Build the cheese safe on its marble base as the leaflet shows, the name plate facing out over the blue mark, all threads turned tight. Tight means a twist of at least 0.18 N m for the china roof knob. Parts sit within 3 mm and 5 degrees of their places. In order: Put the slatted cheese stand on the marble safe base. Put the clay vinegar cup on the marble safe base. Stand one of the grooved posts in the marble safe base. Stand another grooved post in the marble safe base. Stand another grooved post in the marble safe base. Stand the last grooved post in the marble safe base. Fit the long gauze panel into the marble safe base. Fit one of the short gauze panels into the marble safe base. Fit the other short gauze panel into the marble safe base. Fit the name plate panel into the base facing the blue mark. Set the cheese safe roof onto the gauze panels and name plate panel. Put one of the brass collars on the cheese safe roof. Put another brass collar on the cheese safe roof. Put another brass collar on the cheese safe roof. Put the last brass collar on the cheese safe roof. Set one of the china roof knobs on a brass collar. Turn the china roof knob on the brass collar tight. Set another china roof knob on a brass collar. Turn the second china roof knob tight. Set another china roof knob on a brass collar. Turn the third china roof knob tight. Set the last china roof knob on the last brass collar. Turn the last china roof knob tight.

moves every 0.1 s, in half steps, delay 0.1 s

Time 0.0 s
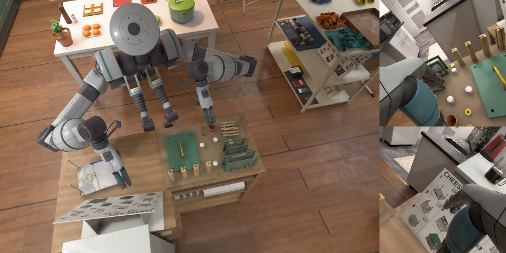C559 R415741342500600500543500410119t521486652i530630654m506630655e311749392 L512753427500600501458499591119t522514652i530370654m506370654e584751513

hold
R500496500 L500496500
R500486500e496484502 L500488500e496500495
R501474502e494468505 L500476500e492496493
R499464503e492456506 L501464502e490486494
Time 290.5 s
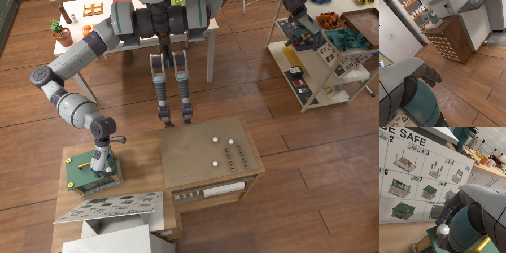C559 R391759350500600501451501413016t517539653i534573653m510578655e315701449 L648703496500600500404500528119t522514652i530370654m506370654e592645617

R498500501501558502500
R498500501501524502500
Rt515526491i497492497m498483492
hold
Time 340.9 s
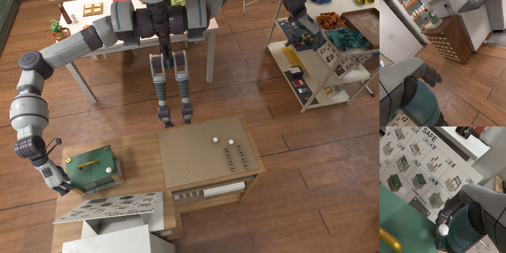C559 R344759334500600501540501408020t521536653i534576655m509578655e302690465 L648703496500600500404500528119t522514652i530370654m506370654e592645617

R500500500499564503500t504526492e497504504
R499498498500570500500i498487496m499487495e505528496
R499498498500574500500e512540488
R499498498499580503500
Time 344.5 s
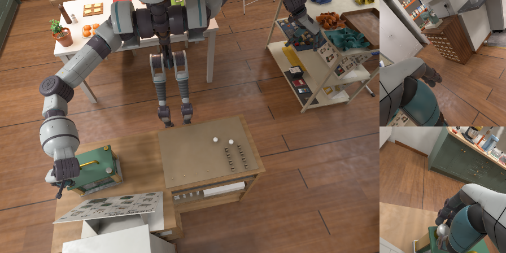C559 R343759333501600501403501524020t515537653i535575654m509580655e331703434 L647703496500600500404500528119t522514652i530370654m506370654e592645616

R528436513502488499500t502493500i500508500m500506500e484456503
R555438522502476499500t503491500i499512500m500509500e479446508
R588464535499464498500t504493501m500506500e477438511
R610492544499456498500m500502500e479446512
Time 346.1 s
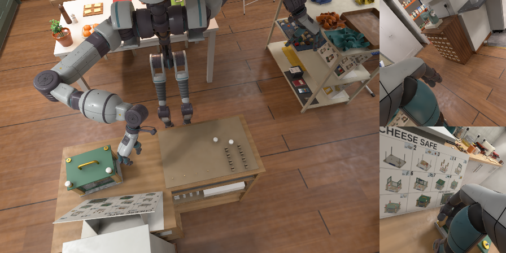C559 R425755366500600501438501422039t521528653i534588654m509588655e335690428 L648703496500600500404500528119t522514652i530370654m506370654e592645616

R620534546499454498500e548520470
R618538547499454498500e554522469
R618536547501452497500e556532473
R618536547501452497500e558540477
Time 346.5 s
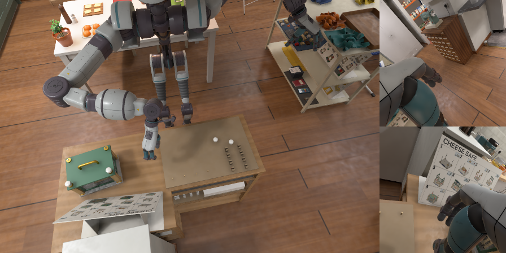C559 R450762376499600501468501405039t521528653i534588654m509588655e346694422 L648703496500600500404500528119t522514652i530370654m506370654e592645616

R618536547499454498500e562536477
R618536547499454498500e566526475
R620536546501452497500e568522476
R620538546501452497500e571522477
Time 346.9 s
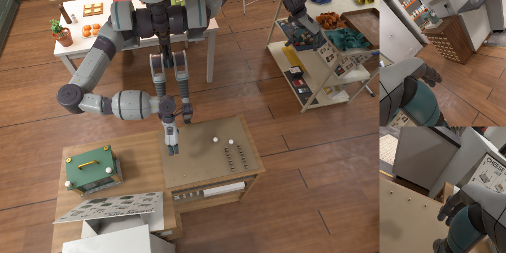C559 R475770386499600501502501400039t521528653i534588654m509588655e360701416 L647703496500600500404500528119t522514652i530370654m506370654e592645616

R618536547500454496500e575522480
R618536547498454496500e576522483
R618534547499452498500e580520486
R617534545501454497500e582518487
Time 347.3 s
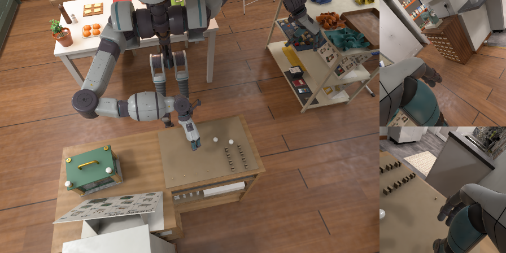C559 R500777397499600501536501407039t521528653i534588654m509588655e376705411 L647703496500600500404500528119t522514652i530370654m506370654e592645616

R610534544501456497500e578518491
R601530538501460497500e573516494
R578520529500470496500e556512497
R552518521501480497500e538512500
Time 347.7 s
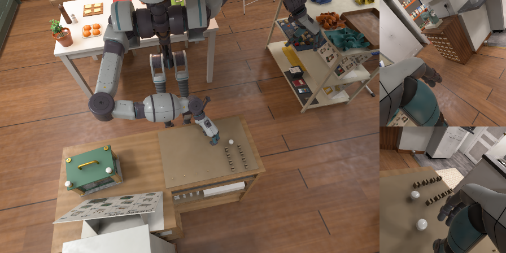C559 R524784406499600501564502423039t521528653i534588654m509588655e394708409 L648703496500600500404500528119t522514652i530370654m506370654e592645616

R527506509499488498500e518506500
Re503504501
hold
hold
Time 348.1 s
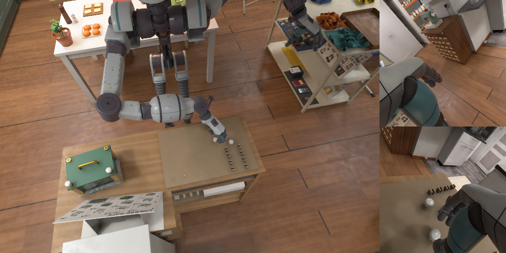C559 R531786409499600500571501430039t521528653i534588654m509588655e399709408 L648703496500600500404500528119t522514652i530370654m506370654e592645616

hold
hold
R502500499
hold
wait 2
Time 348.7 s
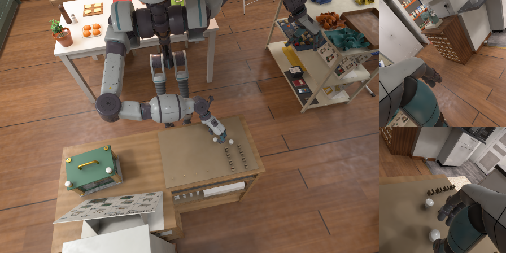C559 R531786409499600501571501430039t521528653i534588654m509588655e399709408 L648703496500600500404500528119t522514652i530370654m506370654e592645617

R500516500
R500530500
R500538500e503520505
R502534499499502498500e503518505
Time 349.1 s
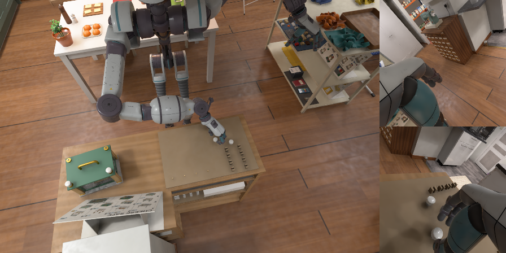C559 R531790409499600501571501430039t521528653i534588654m509588655e399711409 L648703496500600500404500528119t522514652i530370654m506370654e592645616

R500530500
R498524501500500500500
R499512498
R500504500
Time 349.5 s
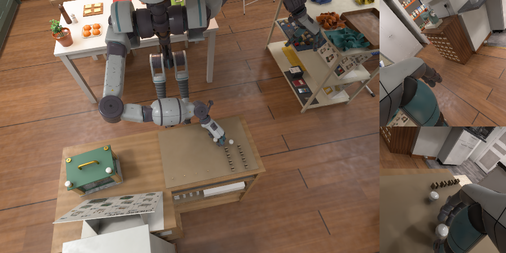C559 R531796409500600500571500429039t521528653i534588654m509588655e400715410 L648703496500600500404500528119t522514652i530370654m506370654e592645616

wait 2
Rt501502500i500500501m500498500
Rt501505500i500497501m500495500
Ri500496500m500495500
Rt500505500i500494500m500495500
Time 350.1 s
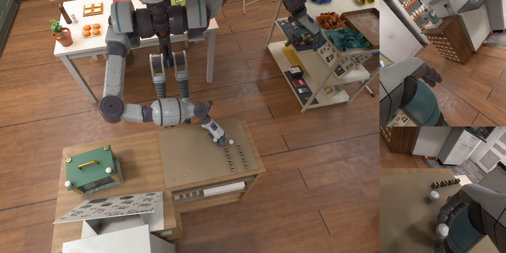C559 R531796409500600500571500429036t521530653i534587655m509586655e400715410 L648703496500600500404500528119t522514652i530370654m506370654e592645617

Rt500504500i500494500m500495500
Rt500504500i500495500m500495500
Rt500504500i500494500m500495500
Rt500504500i500494500m500495500
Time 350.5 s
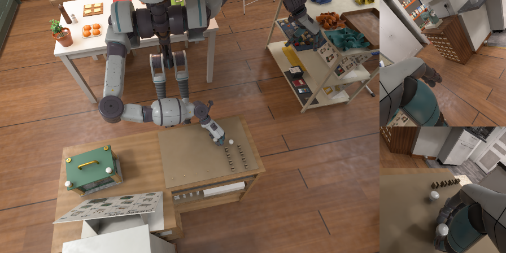C559 R531796409500600500571500429023t522536653i534580655m509579655e400715410 L648703496500600500404500528119t522514652i530370654m506370654e592645616

Rt499499500i500494500m500499500
Rt500505499i499498499m500498499
Rt501511497i499497498m500496498
Rt501512497m500496498
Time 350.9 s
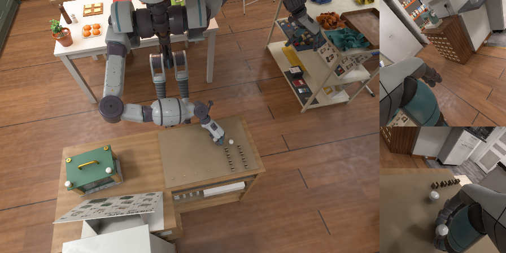C559 R531796409500600500571500429020t521535654i534576655m509577655e400715410 L648703496500600500404500528119t522514652i530370654m506370654e592645617

hold
Ri499494499m500494498
Rt501510498
hold
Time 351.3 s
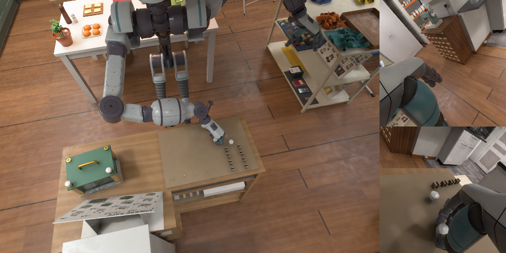C559 R531796409500600500571500429019t522538653i534577655m509577655e400715410 L648703496500600500404500528119t522514652i530370654m506370654e592645616

Rt501511497
R500496500t501512497
R495476498i499494498
R482456495500498500500e480466492
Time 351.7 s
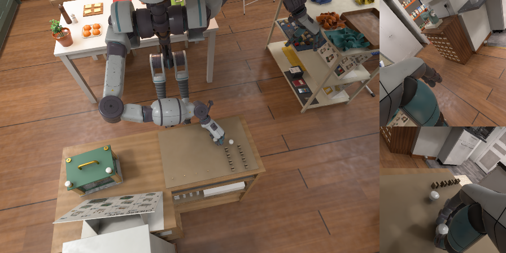C559 R531796409500600500571500429018t522538653i534577655m509577655e400715410 L648703496500600500404500528119t522514652i530370654m506370654e592645616

R447450488501490502500t501513497e441452493
R411458481501484502500t501513496m500493497e402448499
R386464475502480499500t501514496i499493498e377448508
R376468473502478499500e368444517
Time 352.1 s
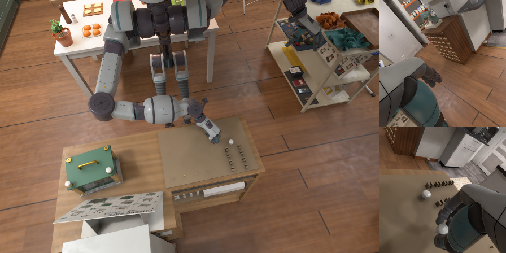C559 R521787406499600500575500434018t522538653i534577655m509577655e388707409 L648703496500600500404500528119t522514652i530370654m506370654e592645617

R373468472502478499500e368440526
R376468473503478501500e374436534
R377468475503478501500e380434542
R376466473503478501500e388432548
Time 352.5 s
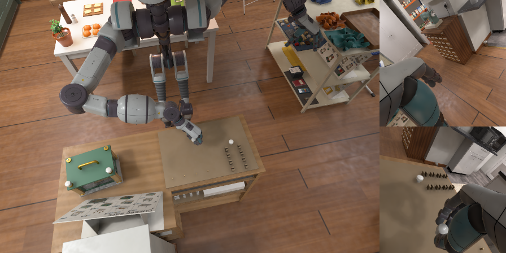C559 R495780401500600500585500447018t522538653i534577655m509576655e360695414 L647703496500600500404500528119t522514652i530370654m506370654e592645617

R374470474503480501500e395434553
R373470472503480501500e402436559
R375466472501478502500e409444564
R376468473501478502500e414458566
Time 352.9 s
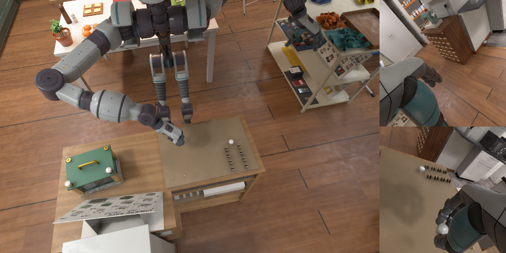C559 R469773396500600500592500461018t522538653i534577655m509576655e338681426 L648703496500600500404500528119t522514652i530370654m506370654e592645617

R376468473503478501500e419474570
R376470473503478501500e420494574
R376466469502478499500e430502572
R374474474503478501500e439512567
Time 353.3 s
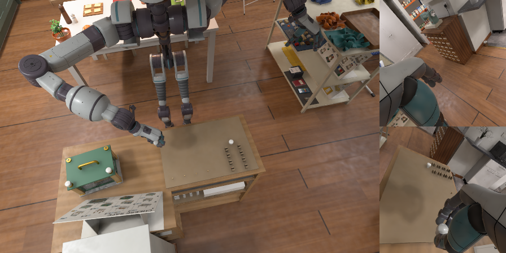C559 R443766390500600499597500476018t522538653i534577655m509576655e320676441 L648703496500600500404500528119t522514652i530370654m506370654e592645617

R375468472501478502500e446510564
R375468472501478502500e456506557
R374472474503478501500e463506551
R375466472503478501500e472500543
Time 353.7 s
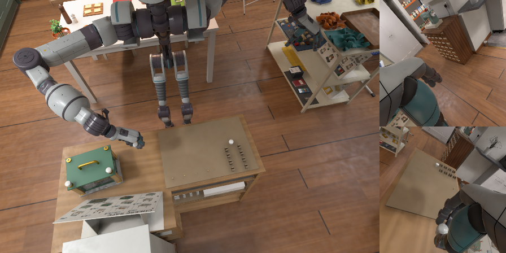C559 R416760385500600499600500492018t522538653i534577655m509576655e308678455 L647703496500600500404500528119t522514652i530370654m506370654e592645616

R373472472502478504500e477500535
R373476472502478504500e484500526
R373482472504478503500e490500516
R372486471501478502500e493502512
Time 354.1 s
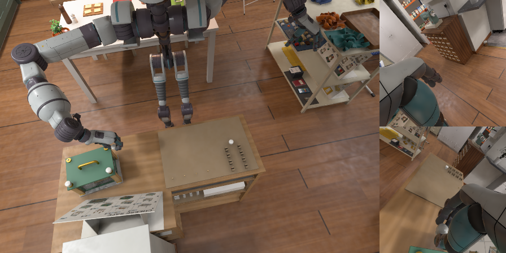C559 R390754379500600499600500508018t522538653i534577655m509576655e302678464 L647703496500600500404500528119t522514652i530370654m506370654e592645616

R372494471501478502500e499500503
R372502473502478504500e504500494
R371500471502478504500e507500488
R373504472502478504500e511504481
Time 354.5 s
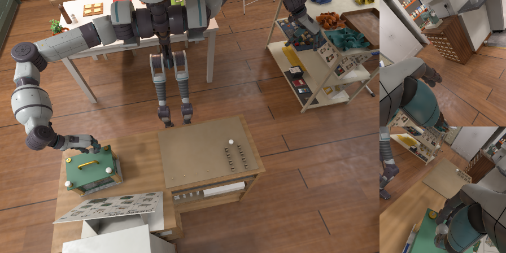C559 R363751373501600499597500524018t522538653i534577655m509576655e301679466 L648703496500600500404500528119t522514652i530370654m506370654e592645617

R380500473501478502500e515502475
R393502476501480502500e517500472
R423514484502486504500
R455520489500492504500
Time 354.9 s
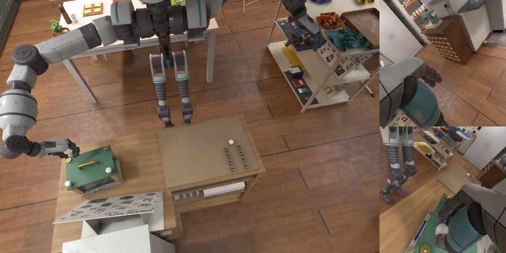C559 R338752368502600499592499539018t522538653i534577655m509576655e304679462 L647703496500600500404500528119t522514652i530370654m506370654e592645616

R480516494
hold
hold
hold
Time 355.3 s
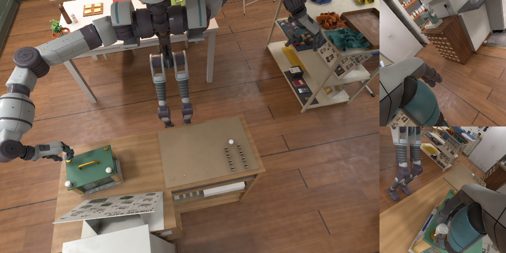C559 R332755366500600499591500542018t522538653i534577655m509576655e305680459 L647703496500600500404500528119t522514652i530370654m506370654e592645616

R500506500
R499514498
R499518498
R500516500
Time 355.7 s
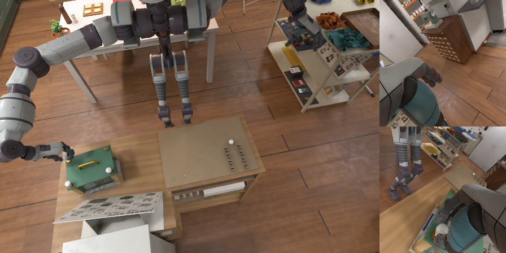C559 R332756367500600499591501542018t522538653i534577655m509576655e305681459 L648703496500600500404500528119t522514652i530370654m506370654e592645617

R500510500
hold
hold
R500502500500522500500
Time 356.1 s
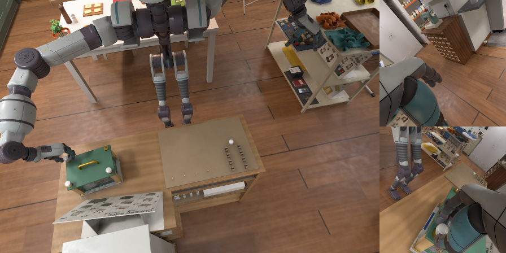C559 R332758366500600499591501542018t522538653i534577655m509576655e305682459 L648703496500600500404500528119t522514652i530370654m506370654e592645616

R500502500502550499500
R499502503500578500500e457496572
R499502503500598500500
R499502503497602499500
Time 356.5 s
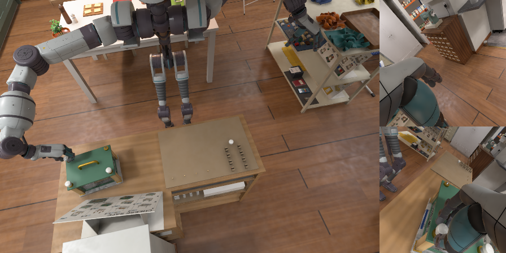C559 R332758366499600500599501511018t522538653i534576655m509576654e300681467 L648703496500600500404500528119t522514652i530370654m506370654e592645616

R499502503497596499500
R501502502497586499500
R501502502497576499500
R501502502497570499500
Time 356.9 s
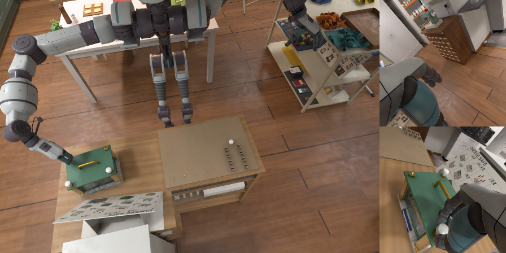C559 R332758367498600502583502444018t522537653i534576655m509576654e292682486 L647703496500600500404500528119t522514652i530370654m506370654e592645617

R501502502497566499500
R501502502498564501500
R503502501498562501500
R503502501498562501500
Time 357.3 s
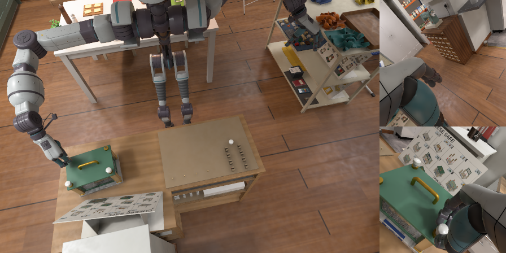C559 R332758367499600502547502411018t521538653i534576655m509576654e289682495 L647703496500600500404500528119t522514652i530370654m506370654e592645616

R502502499498562501500
R502502499498564501500
R502502499499564503500t503515496e500492487
R502500499499568503500
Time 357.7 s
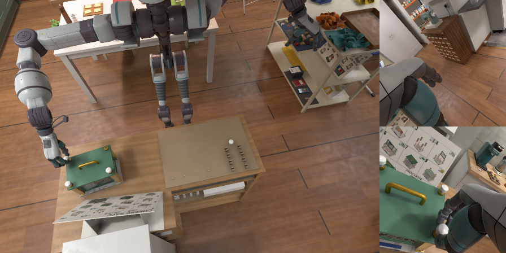C559 R332758367500600501502501400018t521538653i534576655m509576654e289682498 L647703496500600500404500528119t522514652i530370654m506370654e592645616

R502500499499576503500
R501502497501582502500
R501500497501592502500e526490421
R501500497502602504500
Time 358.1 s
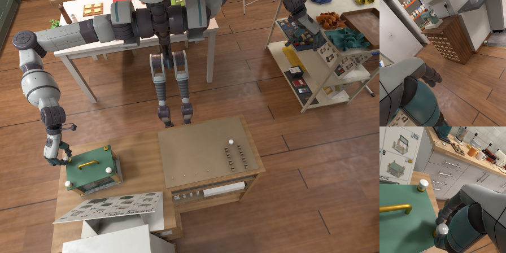C559 R332758367501600501450501413018t522537653i534576655m509576654e291681491 L647703496500600500404500528119t522514652i530370654m506370654e592645616

R500500496502610504500
R500500496502612504500e552490388
R500500496502610504500
R498500496504610505500
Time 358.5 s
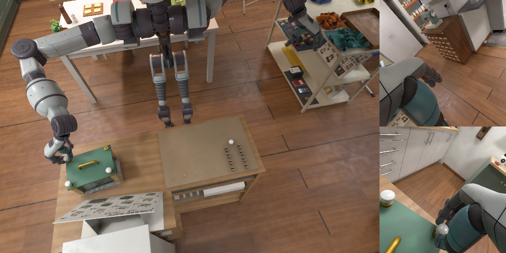C559 R332758367502600500404502473018t522537653i534576655m509576654e298679471 L648703496500600500404500528119t522514652i530370654m506370654e592645616

R498500496504612503500e558504410
R498500496504610503500
R498500496504578503500
R499500498504534503500
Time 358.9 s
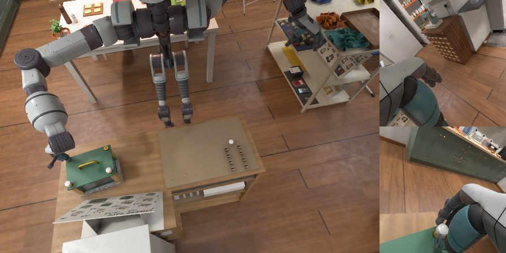C559 R332758367501600499414501551018t521537653i534576655m509576654e309680454 L648703496500600500404500528119t522514652i530370654m506370654e592645616

R499500498503508501500
hold
Rt503513497m499494498
Rt501506499i499497499m500497499
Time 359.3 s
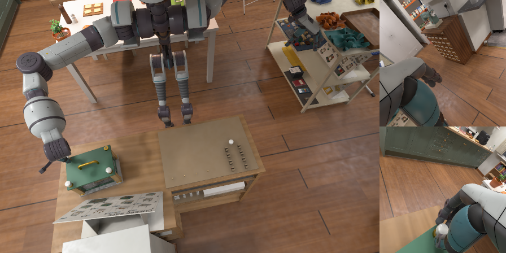C559 R332758367501600501423500563018t522538653i534576655m509577654e311681451 L648703496500600500404500528119t522514652i530370654m506370654e592645617

R500500500500498500500t500499500i500501500m501500500
R498500501500492500500m500501500
R498500501500482500500t500499500m500501500
R500500500500454500500i500501500m500501500e481488525
R500500500500422500500t500498500i500502500m500502500
